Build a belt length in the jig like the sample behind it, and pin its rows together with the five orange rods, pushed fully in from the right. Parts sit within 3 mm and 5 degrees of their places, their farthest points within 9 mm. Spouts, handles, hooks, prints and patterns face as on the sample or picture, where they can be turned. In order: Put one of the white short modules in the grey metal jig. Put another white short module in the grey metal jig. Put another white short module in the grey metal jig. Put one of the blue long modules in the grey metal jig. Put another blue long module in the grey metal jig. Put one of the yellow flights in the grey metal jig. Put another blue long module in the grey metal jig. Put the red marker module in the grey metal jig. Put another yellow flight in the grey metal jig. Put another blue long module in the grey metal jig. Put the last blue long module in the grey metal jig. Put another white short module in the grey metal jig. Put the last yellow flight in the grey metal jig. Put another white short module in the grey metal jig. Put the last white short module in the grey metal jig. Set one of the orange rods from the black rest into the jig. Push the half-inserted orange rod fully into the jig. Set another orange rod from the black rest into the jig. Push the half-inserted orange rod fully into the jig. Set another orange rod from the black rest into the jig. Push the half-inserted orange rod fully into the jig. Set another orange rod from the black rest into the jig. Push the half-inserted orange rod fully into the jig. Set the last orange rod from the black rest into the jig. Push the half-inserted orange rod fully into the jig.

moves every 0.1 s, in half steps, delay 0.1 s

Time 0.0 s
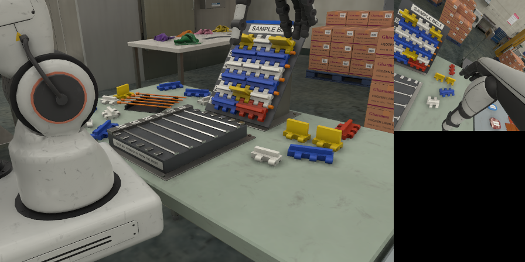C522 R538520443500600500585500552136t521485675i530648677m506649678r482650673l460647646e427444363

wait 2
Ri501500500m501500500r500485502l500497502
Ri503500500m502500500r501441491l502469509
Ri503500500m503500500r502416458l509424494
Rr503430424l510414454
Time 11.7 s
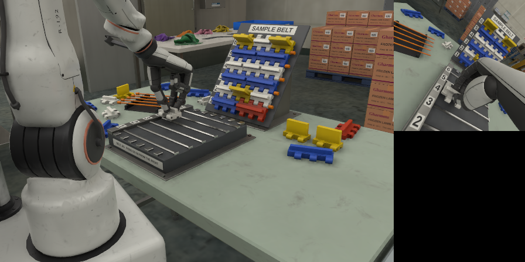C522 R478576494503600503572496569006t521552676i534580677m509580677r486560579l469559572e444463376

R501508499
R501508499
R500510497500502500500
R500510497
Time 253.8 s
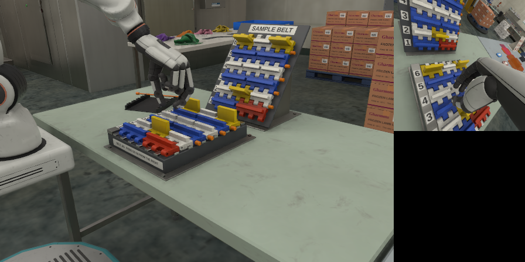C522 R477570489493600501598507481021t521545677i533588679m509587678r486557594l469556584e356464465

R476504559500536503500
R476506562500536503500
R477506563502536504500
R479506565502536504500
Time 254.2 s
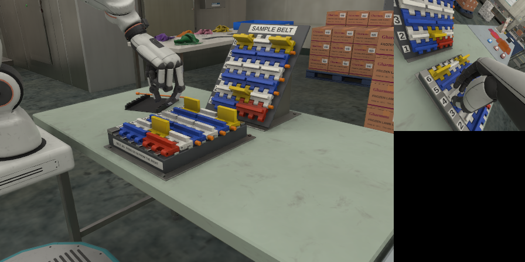C522 R472571503493600504589508455021t521545677i533588679m509587678r486557594l469556584e361463465

R479506565502536504500
R480506563503536506500
R482506564504536504500
R480508566504536504500
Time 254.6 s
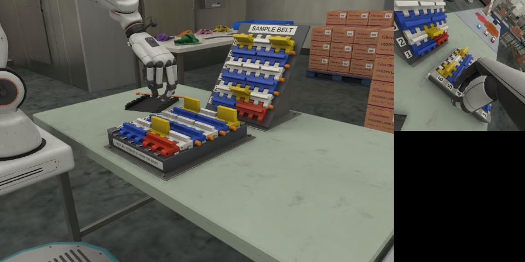C522 R467572518493600507573510432021t521545677i533588679m509587678r486557594l469556584e371463472

R482508564503536506500
R483506566503538506500
R484506567504536504500
R484508567504536504500
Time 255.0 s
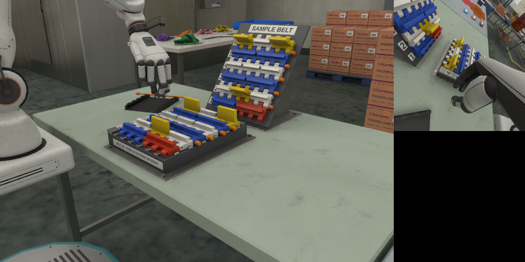C522 R464573530494599510554512416021t521545677i533588679m509587678r486557594l469556584e378465480

R486508566504536504500
R487506567504538504500
R487506564504536504500
R486506566506536503500
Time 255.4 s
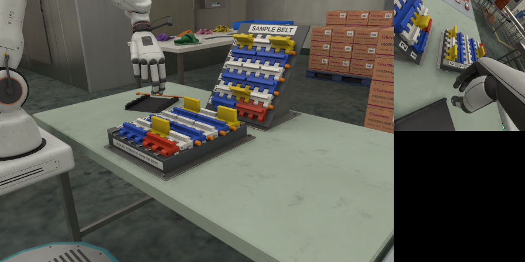C522 R461575545497599513528514405021t521545677i533588679m509587678r486557594l469556584e386469492

R486506569506536503500
R487506567504536501500
R487506567504538501500
R486506566506536503500
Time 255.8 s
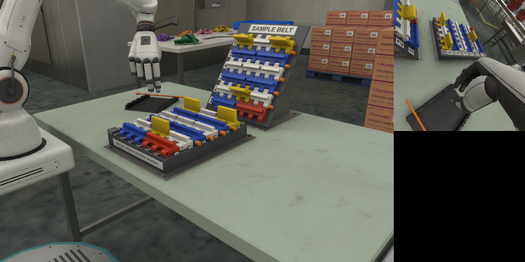C522 R458576561501599515501515401021t521545677i533588679m509587678r486557594l469556584e393475503

R486508569506536503500
R486510571506536500500
R483514577506534500500
R485522581506526500500
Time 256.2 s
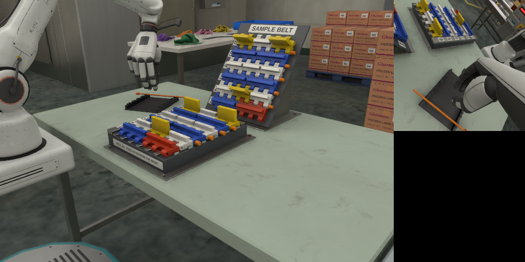C522 R455578579506598516470517406021t521545677i533588679m509587678r486557594l469556584e399486518

R486532577504518501500
R491538554
R497534530504502501500
R499516510
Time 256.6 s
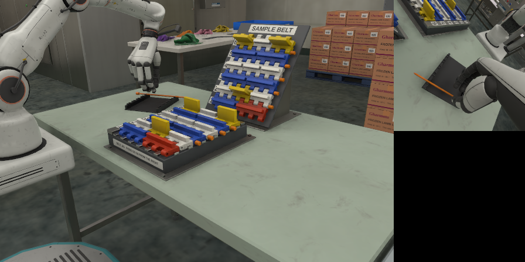C522 R453586592508598516462517409021t521545677i533588679m509587678r486557594l469556584e402496527

hold
hold
hold
hold
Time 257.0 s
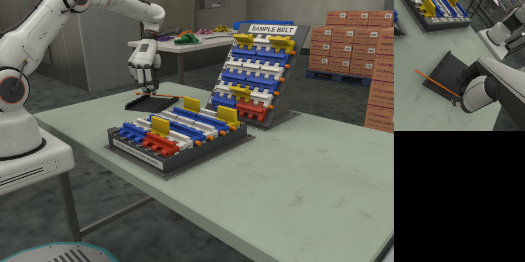C522 R453587592507598517462519409021t521545677i533588679m509587678r486557594l469556584e402496527

hold
R503500494
hold
hold
R500498497
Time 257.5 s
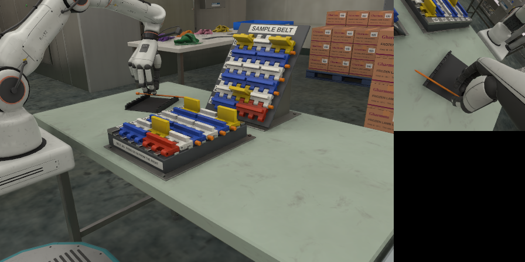C522 R453587592507598517462519409021t521545677i533588679m509587678r486557594l469556584e402496527

hold
Ri500498499
R496510499t500505500i500493499m500496500
R492528500i500494500
R492532503t500505500m500496500
R496518502t500505500i500495500m500495500
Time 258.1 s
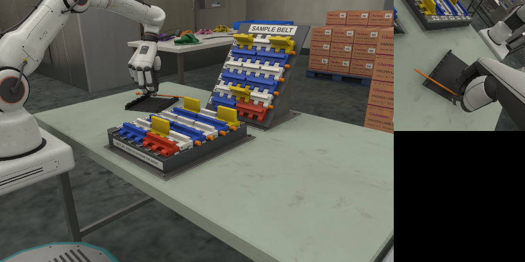C522 R452590592507598517462519409014t522549677i534582678m509585678r486557594l469556584e402496527

Rt500504500i500494500
R500498497503500500500t500505500i500494500m500495500
Rt500505500i500495500m500495500
Rt500500499i500499499m500495500
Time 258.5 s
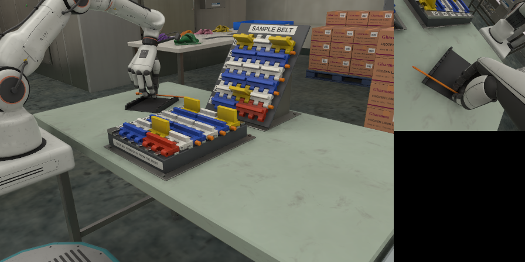C522 R452592592507598518462520409004t522553677i534577679m509579678r486557594l469556584e402496527

Rt500503499i499497499m499500500
Rt501512496i498493498m499497498r500500498l501500499
Rt502521493i498490496m499494496r500500496l501501496
Rt502524492i497487495m500490495r500500496
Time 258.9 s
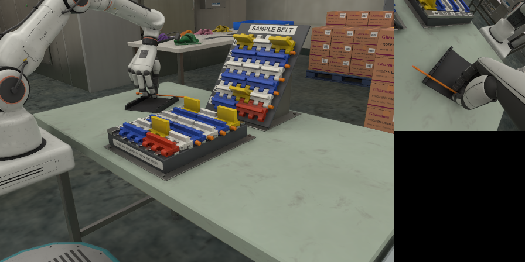C522 R452592592507598518462520410002t522554677i534576679m509578678r486557593l469556584e402497527

Rr500500496l501501496
Rr500500496l501501497
Ri497487495r500500496l501501497
R500494497r500501496l500501497
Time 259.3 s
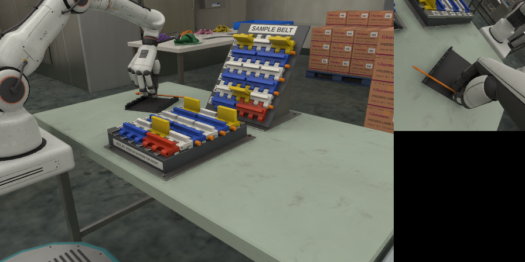C522 R452592592507598518462520410000t522556677i534576679m510577678r486557587l470557578e402497527

R500486497r500501496l500501497
R503464494500498500500
R504438490r499501496l500501497
R507422474500494500500
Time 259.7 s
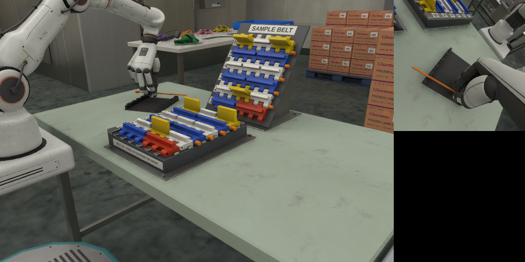C522 R452587592507598518463520409000t522556677i534576679m510577678r486558583l470558575e402494526

R515416454499486499500
R524426432497478500500r500502498l500500499
R530444417496470502500
R533468411496464502500
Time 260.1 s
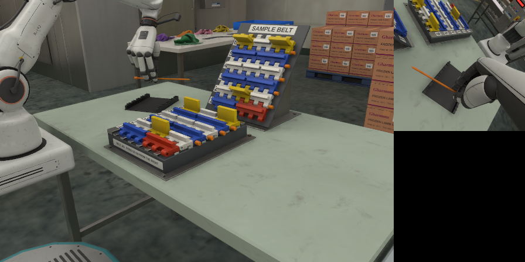C522 R456570581505598519475520405000t522556677i534576679m510577678r486559580l469559573e398484515

R530484414494462500500
R533492411496462499500
R532496415496464499500
R530498414494462497500
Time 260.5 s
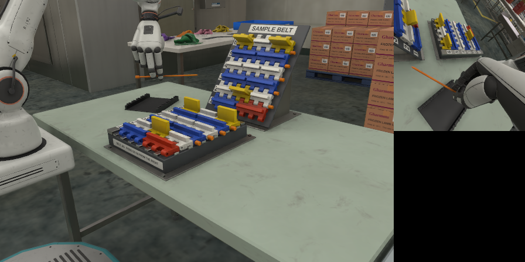C522 R463567562499598518503518402000t522556677i534576679m510577678r486560580l469559572e394475502

R530500411494462497500
R532498409494462497500
R533498411494462497500
R530498414496462499500
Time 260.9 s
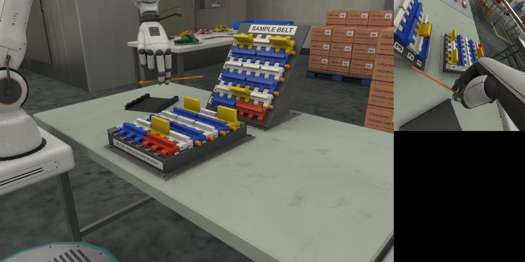C522 R469567545496599515528516405000t522556677i534576679m510577678r486560580l469559572e389470493

R530500414496462499500
R530498414496462496500
R530498414496462496500
R530498411496462496500
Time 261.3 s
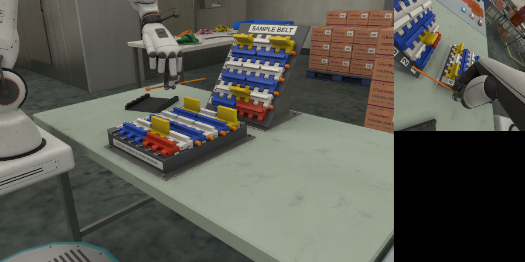C522 R475567527492599512554514417000t522556677i534576679m510577678r486560580l469559572e382466481

R529500412497462494500
R530500414498462496500
R529498415498462496500
R529498415497462494500
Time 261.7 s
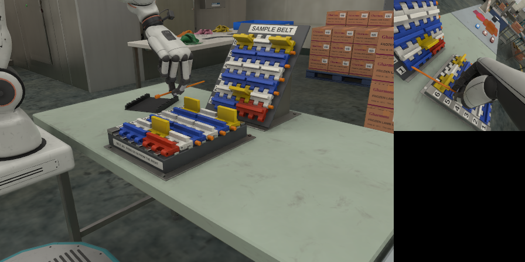C522 R483567505491599508579512439000t522556677i534576679m510577678r486560580l469559572e372464471

R529498412497462494500
R530500414498462496500
R530498414500462494500
R528500417500464494500
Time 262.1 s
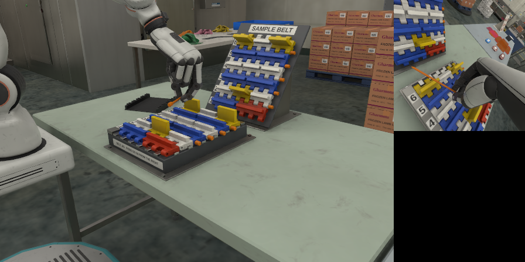C522 R489567489491600504592510462000t522556677i534576679m510577678r486560580l469559572e369463469

R525498425498468496500
R524498432498470496500t503521492m498489494r499501499
R524498435500472494500
R523500434500474494500
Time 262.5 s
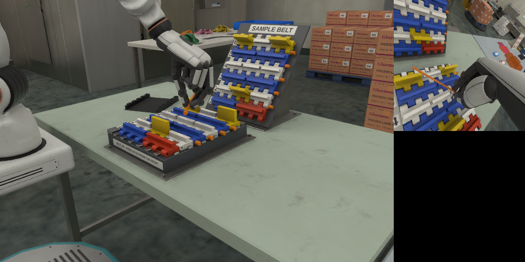C522 R495567471493600502599507490000t522556677i534576679m509577677r486560579l469559572e371463468

R523498434500472494500
R521498435498472496500
R523498434500472497500
R524500430500468497500
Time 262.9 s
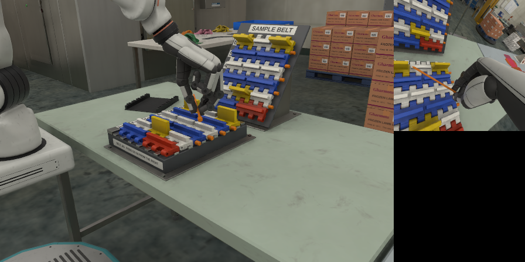C522 R500566458495600500600505508000t522555676i534576679m508577677r485561579l469559572e376464467

R525500423500464497500
R528500420501464496500
R530500417501464496500
R529502412500462497500
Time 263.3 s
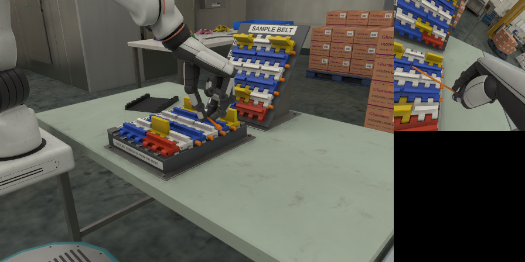C522 R507566439498600500593502537000t522555676i534576679m508577677r485561579l469559572e391468457

R527508414500462497500
R529522415503464497500
R530540414501468499500
R525560425501476499500
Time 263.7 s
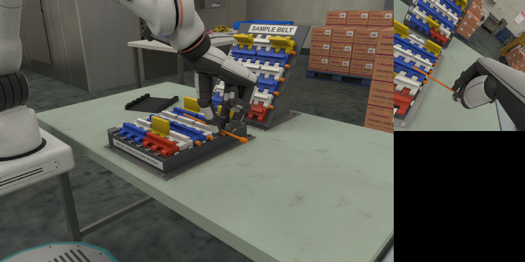C522 R514570420500600501579500562000t522555676i534576679m508577677r485561579l469559572e408478443

R515572451501486499500t502521492m500490495r500501500
R507566474499494499500
R502546491
R500524500
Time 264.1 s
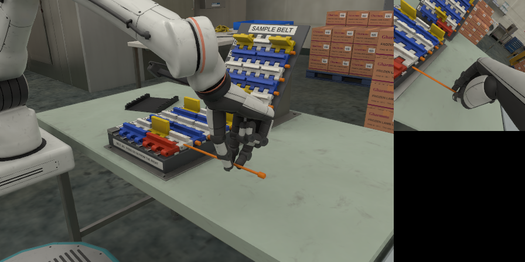C522 R517583410500600502572499569000t522555676i534576679m509577677r485561579l469559572e415485436

hold
hold
hold
hold
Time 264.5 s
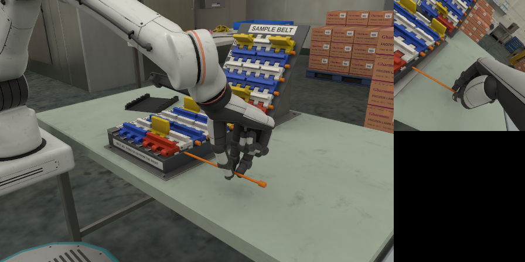C522 R517586410500600501573499569000t522555676i534576679m510577677r486561579l469559572e416486436

R497498503
R496498504
hold
hold
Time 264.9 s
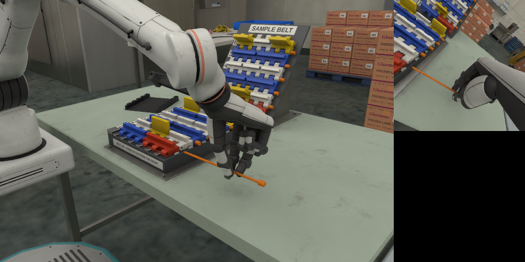C522 R517586410500600501573500569000t522555676i534576679m510577677r486561579l469559572e416485436

R496496507499502501500
R495494512500504503500
R496492510
hold
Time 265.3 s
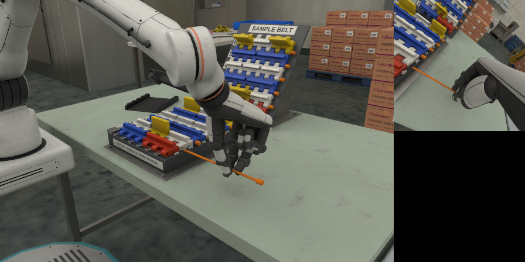C522 R516586411499600501574500568000t522555676i534576679m510577677r486561579l469559572e415485437

hold
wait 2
R497498503499500499500
R494498503
R492498506
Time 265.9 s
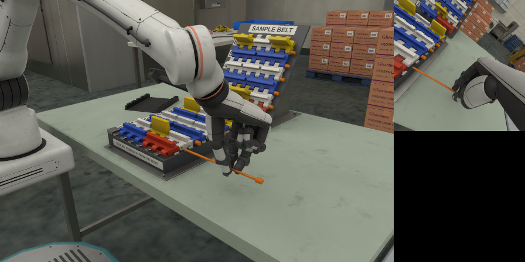C522 R516585412499600500574500568000t522555676i534576679m510577677r486561579l469559572e415484437

R490498507
R491498510
R491498510
R493498507
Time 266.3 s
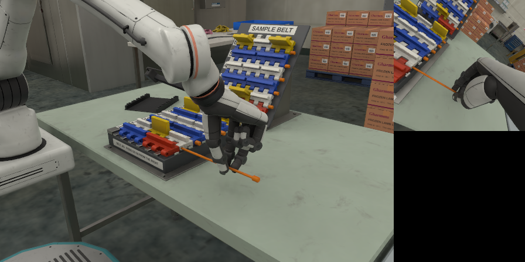C522 R515585413499600500574500567000t522555676i534576679m510577677r486561579l469559572e413483438

R496498504
hold
hold
hold
R489498512
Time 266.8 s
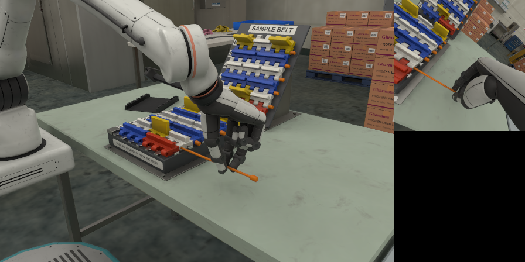C522 R514585414499600500574500568000t521555676i534576679m510577677r486561579l469559572e413482439

R478498524
R466498534
R459498541
R453500549
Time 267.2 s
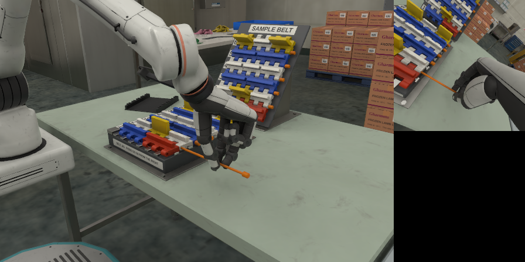C522 R509585419500600500574500567000t521555676i534576679m510577677r486561579l469559572e409479442

R453500552
R453498549
R455498546
R462500538
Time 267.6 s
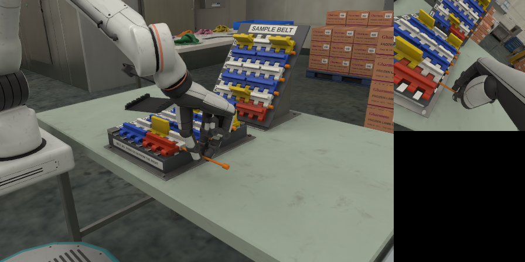C522 R499585429500600500574500567000t521555676i534576679m510577677r486561579l469559572e401473448

R472500531
R485498516
hold
R500498500501500501500
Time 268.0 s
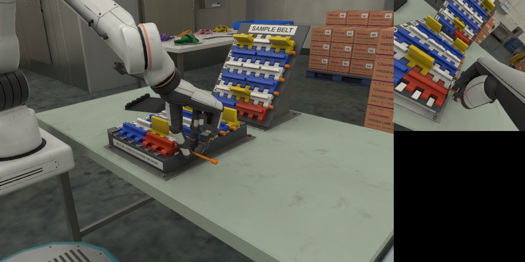C522 R494585435500600500574500567000t521555676i534576679m510577677r486561579l469559572e395470452

hold
Rt502516494i498490496m499493496
Rt501505499i499497499m500497499
R501498499t500499500i500501500m500501500
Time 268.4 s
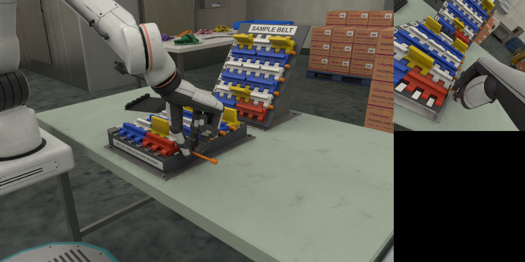C522 R495585434499600501574500567000t521555676i534576678m509577677r486561579l469559572e396470452

R503498497t500499500i500502500m500501500
R505500494t500499500i500502500m500502500
R520500478t500498500i500502500m500502500
R538498459499500499500t499495500i500507500m500506500r500499502l500499502
